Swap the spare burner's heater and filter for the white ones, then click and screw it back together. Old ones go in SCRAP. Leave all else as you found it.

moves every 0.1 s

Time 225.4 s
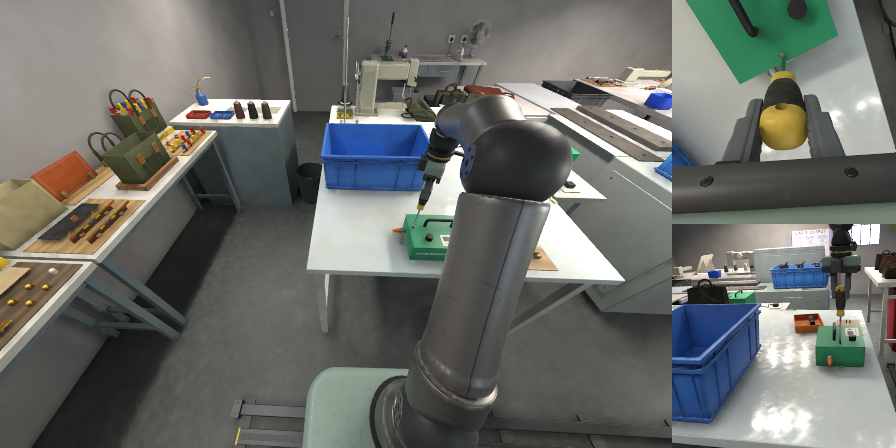C546 R573615394500600500472500404031e552536308

R500500499500441500500
R500500499500442500500e513500496
R501500500500441501500
R501499500499441501500
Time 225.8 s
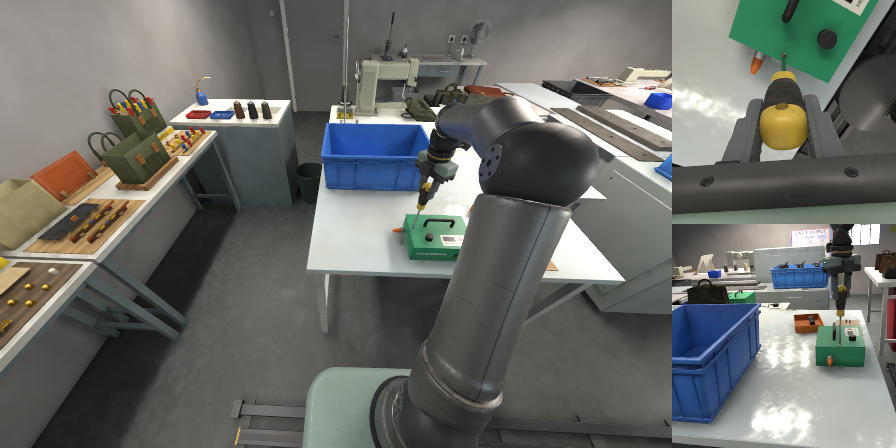C546 R573615394500600500557500418031e558536307

R501500500500442500500
R501500500500441500500
R501500500500441500500
R500500500500441500500
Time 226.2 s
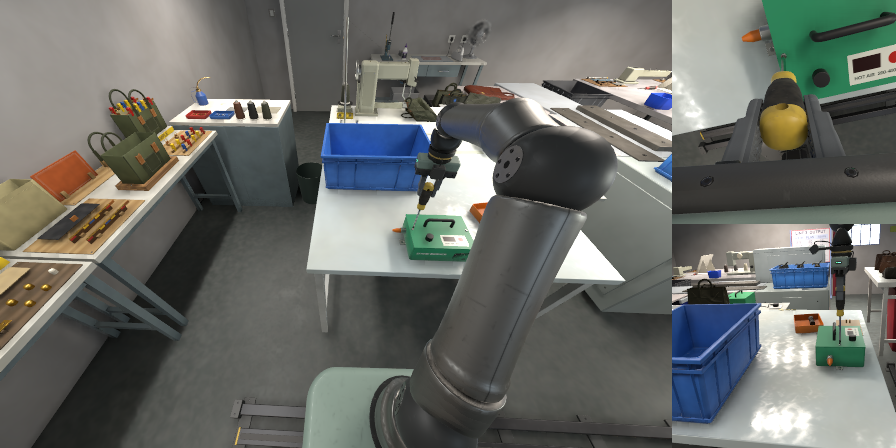C546 R573615394500600500600500493031e562537306

R500500500500441500500
R501500500500441500500e515503498
R501500501500441500500
R500500501500442500500
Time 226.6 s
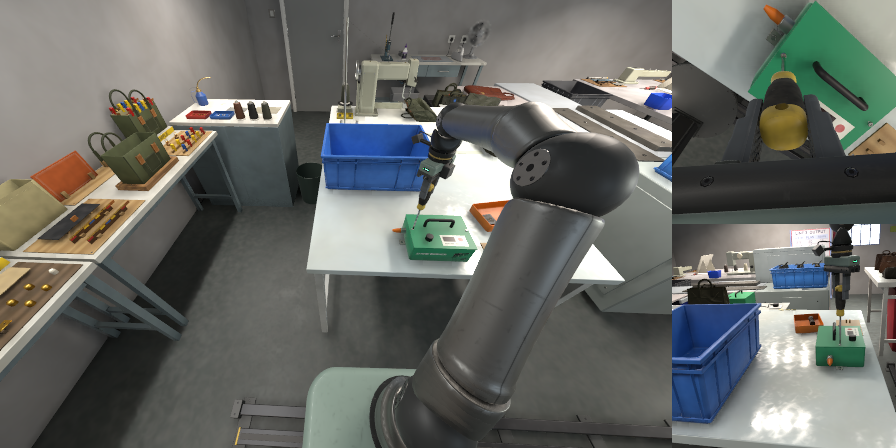C546 R573615394500600500575500566031e568538306

R499500501500442500500
R500499500500441500500
R500500500500441501500
R500500501500441501500
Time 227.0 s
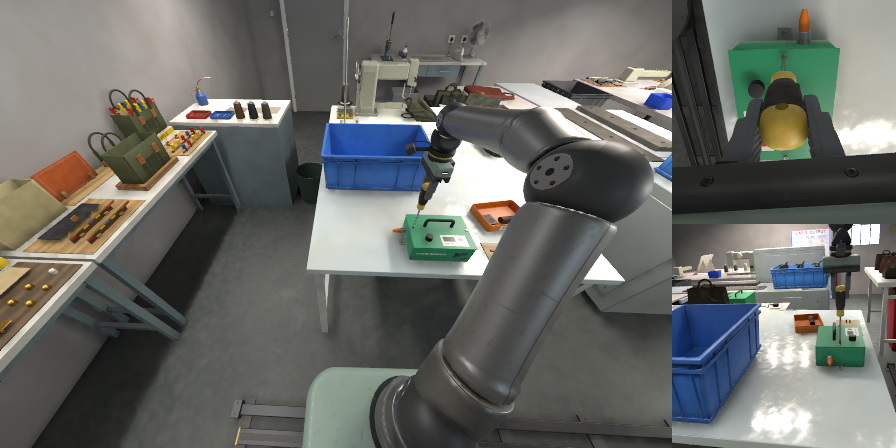C546 R573615394499600500484500599031e573540305

R500500501501445500500e516507499
R500503500501466500500
R500504500500493500500
R499504500500523500500
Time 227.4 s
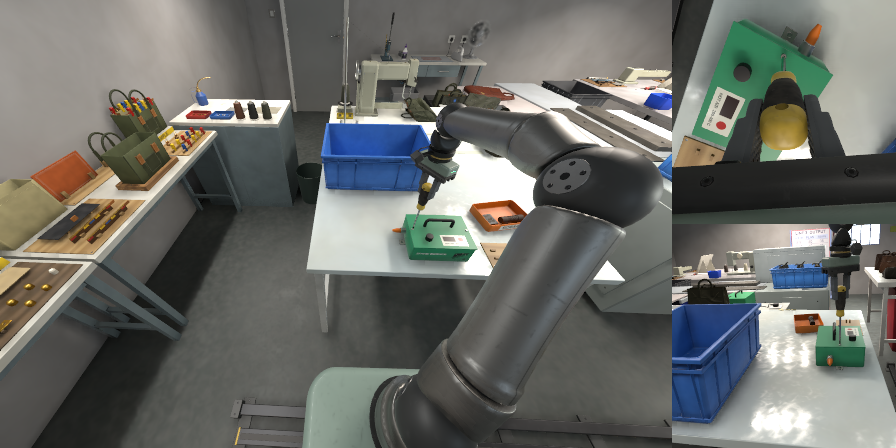C546 R573615395500600500452500588031e578542305

R500504500500547500500
R500503500500558500500
R500503500500560500500
R500503499500560500500
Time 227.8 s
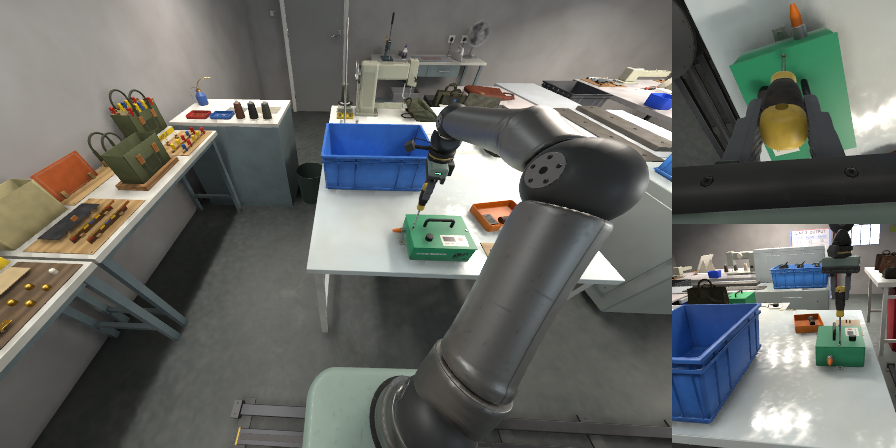C546 R573615394500600500523500597031e572539306

R500503499500560500500
R500503500500560500500
R499503500500560500500
R499503500500561500500e490498502
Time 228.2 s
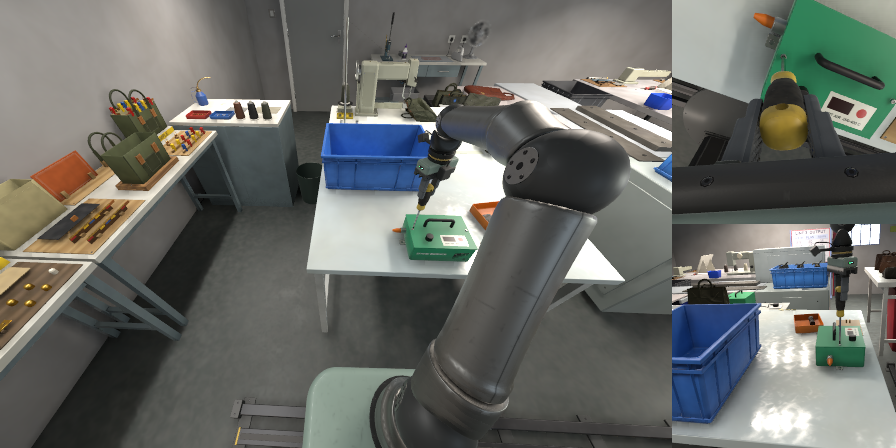C546 R573615394500600501595499532031e565537306

R499503500500560500500
R500503500500560501500
R499503500500560500500
R499503500500560500500
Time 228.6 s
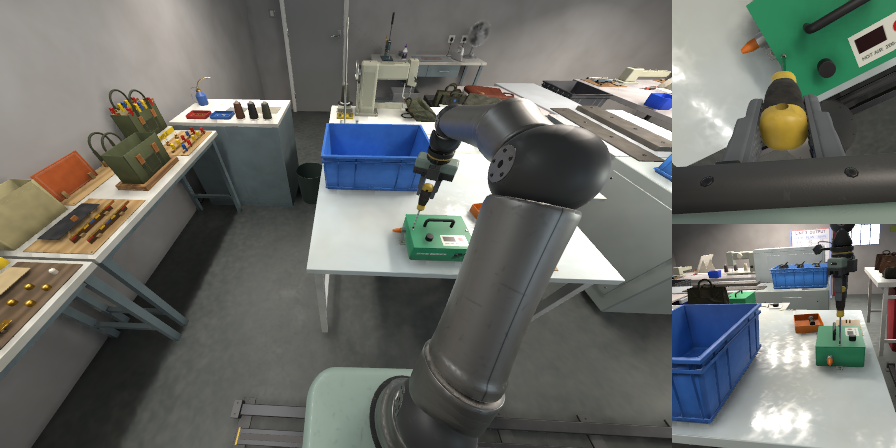C546 R573615394501600501585500447031e560536306

R499503500500560500500
R499503500500561501500
R499503501500561501500
R499503501500560501500
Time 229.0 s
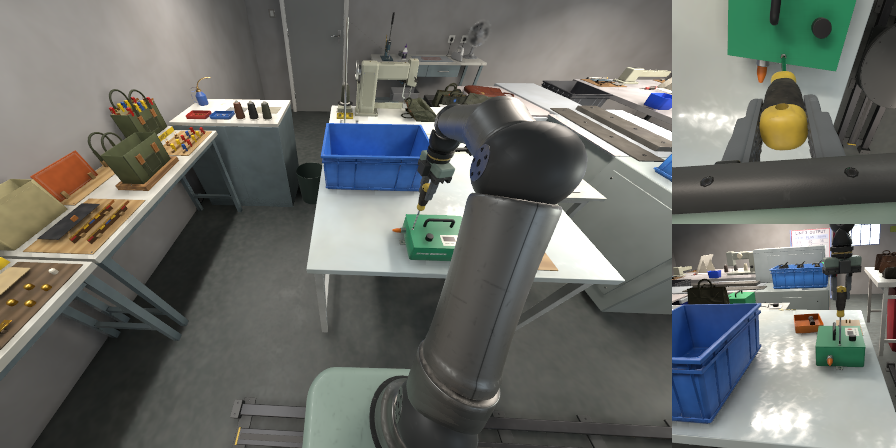C546 R573615394501600500521500402031e555536308

R499503501500560500500
R499503501500560500500e493501504
R500503501500560501500
R500503501500560501500
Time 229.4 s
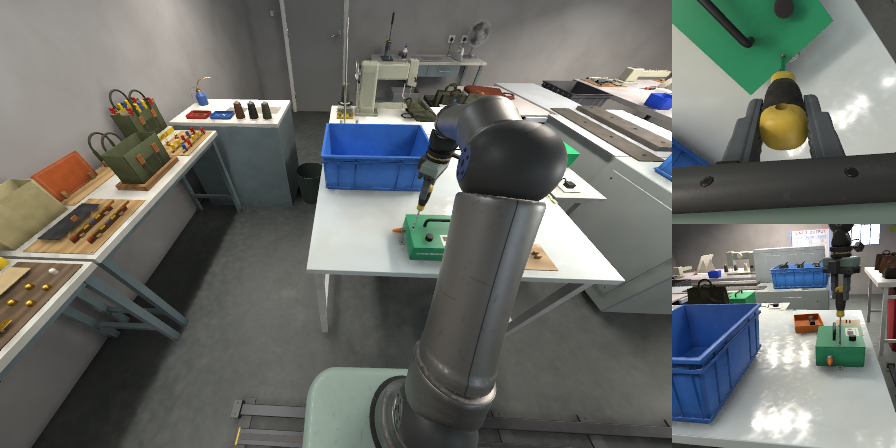C546 R573615394500600500429500430031e551536309

R499503501500556500500
R499503500500535500500
R500503500500513501500
hold
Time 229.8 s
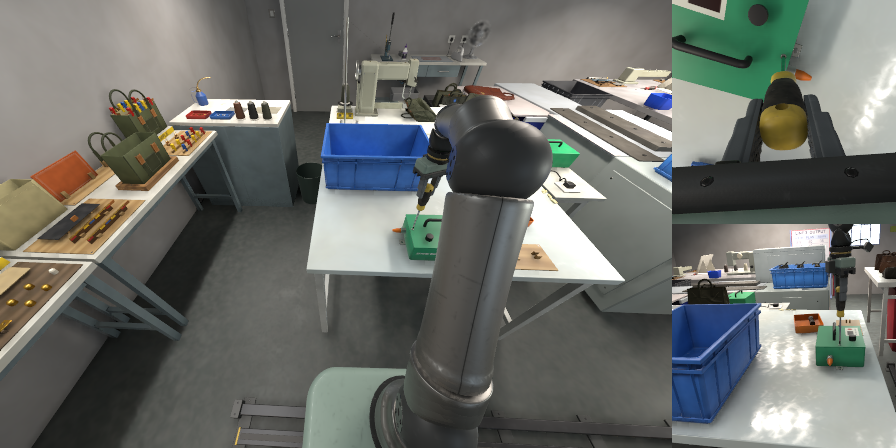C546 R573615394500600500406500465031e549536310

hold
R499500500
R499498500500497500500
R499498500500476500500
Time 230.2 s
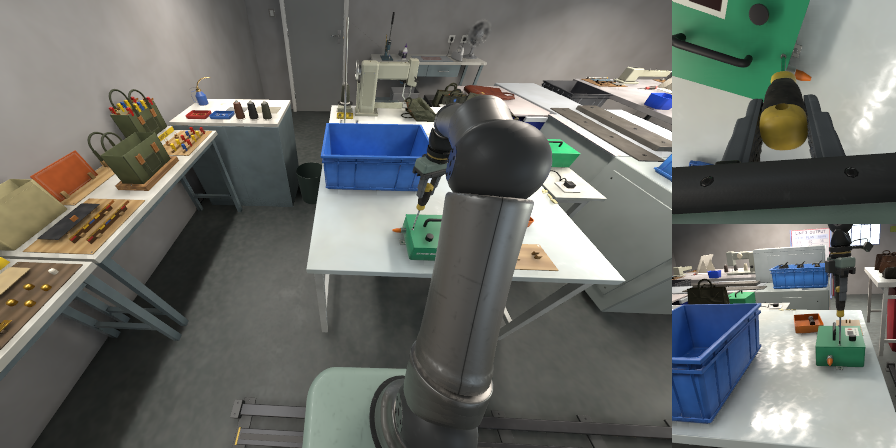C546 R573615394501600499407500463031e549536310

R499498499500453501500
R500499499500443501500
R500499499500442501500
R500500499500442500500
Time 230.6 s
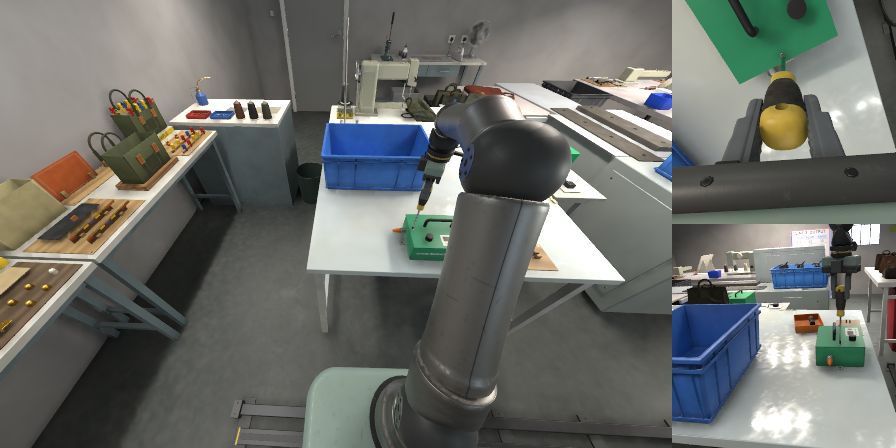C546 R573615394500600500471500404031e552536308

R501500500500441500500
R501500500500441500500e513500497
R501500500500441500500
R501499499500441500500
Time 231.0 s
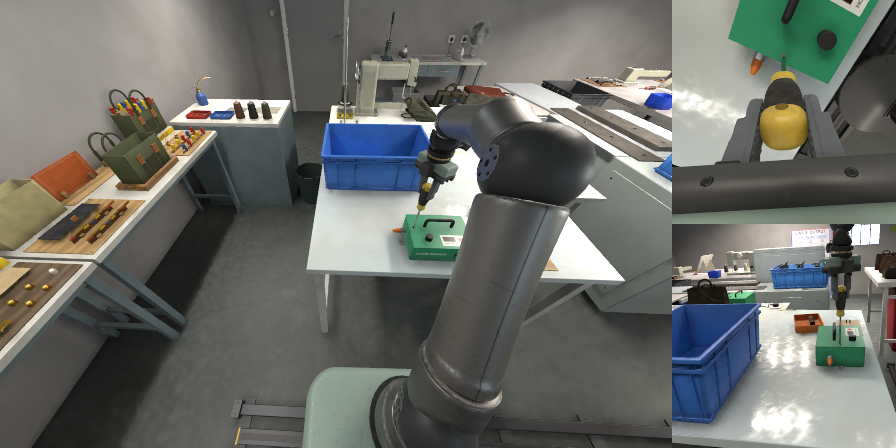C546 R573615394501600500548500412031e557536307

R500499500500441500500
R500500500500441500500
R500500500500441500500
R501500500500442500500
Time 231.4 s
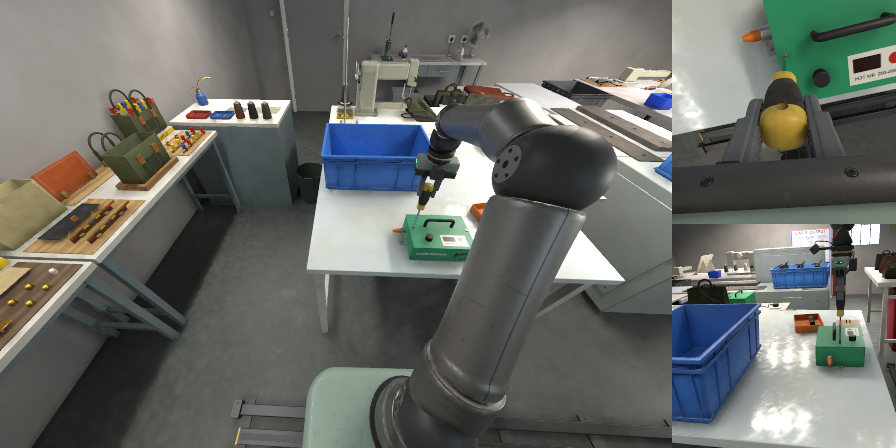C546 R573615394500600501600500494031e561536306

R501500501500442500500e515504499
R501500501500441500500
R501500500500441500500
R500500500500441500500
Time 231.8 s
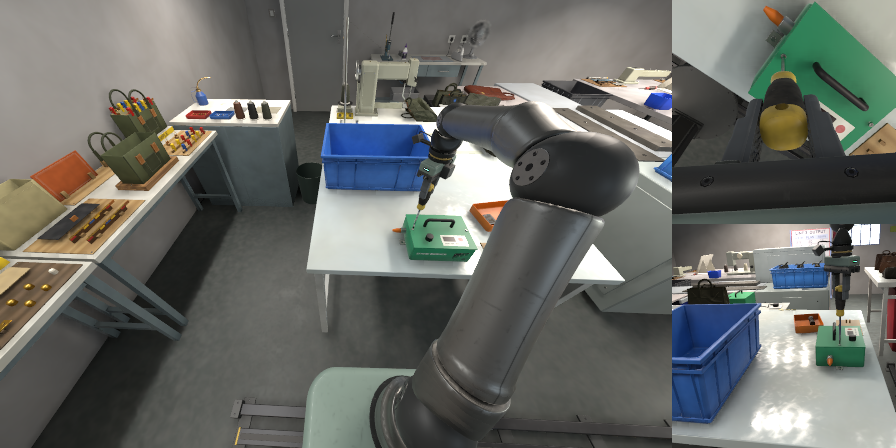C546 R573615394500600501568500574031e567538305

R500500501500441500500
R500500501500441500500
R499500500500441500500
R499500500500441500500e516507500
